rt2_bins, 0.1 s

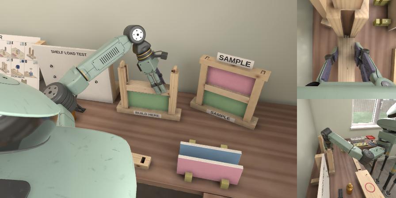R 775 -210 160, -6 -43 -90, -99 14 0, 43. Base. Camera -24 -234 708, 79 8 -61, 9 -100 -2

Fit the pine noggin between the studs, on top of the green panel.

0 128 128 125 128 128 128 183 128 128 128
